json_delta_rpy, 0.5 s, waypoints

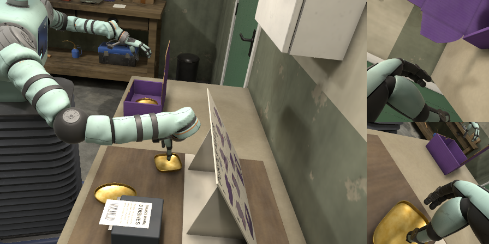R 509 -362 56, 0 2 -100, -4 100 2, 51, tips 13 8 106, 17 72 106, 3 72 105. L 502 314 130, 49 -1 -87, -74 52 -42, 56, tips 13 -5 105, 17 -73 106, 3 -73 105. Base. Camera 326 -1123 657, 24 82 -53, 97 -22 10

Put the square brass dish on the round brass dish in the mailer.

{"right": {"position": {"x": -0.1, "y": 0.1, "z": 0.0}, "grip": 0.58, "thumb": {"thumb_x": -0.3, "thumb_y": -1.3, "thumb_z": -1.6}, "index": {"index_x": 0.6, "index_y": -5.9, "index_z": -0.9}, "middle": {"middle_x": 0.0, "middle_y": -8.3, "middle_z": 0.1}}, "left": {"position": {"x": 0.0, "y": 0.1, "z": 0.0}, "thumb": {"thumb_x": 0.1, "thumb_y": 0.1, "thumb_z": 0.0}, "index": {"index_x": 0.0, "index_y": -0.2, "index_z": 0.0}, "middle": {"middle_x": 0.1, "middle_y": -0.7, "middle_z": 0.8}}}
